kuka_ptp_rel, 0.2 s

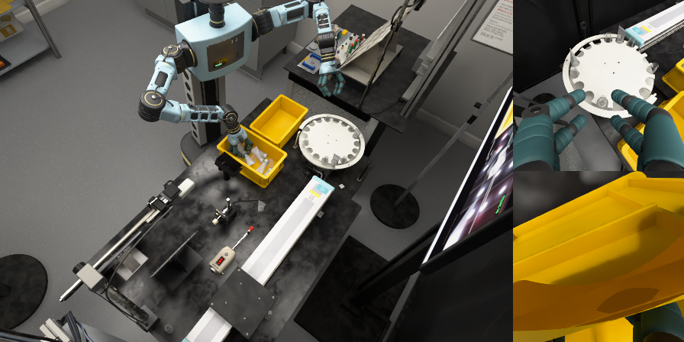R joints 98 51 -115 123 63 -58 -5, 459 -143 829, 35 13 -93, 5 99 16, 20, tips 18 -18 131, 19 18 131, -19 14 130, -19 -13 130. L joints 127 82 -117 122 82 -53 114, 530 282 1028, 66 -24 -71, -34 -94 0, 30, tips 19 23 131, 19 -23 131, -19 -23 131, -19 24 131. Torso joints 634. Base. Camera 1170 -691 2110, -40 35 -85, 60 80 5

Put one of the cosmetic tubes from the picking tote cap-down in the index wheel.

R: PTP_REL {A1 0.08, A2 0.07, A3 0.03, A4 0.08, A5 0.08, A6 -0.06, A7 -0.04}
R: GRIP(5.4)
R: SET_index({index_x 0.0, index_y 1.2, index_z 0.6})
L: GRIP(29.4)
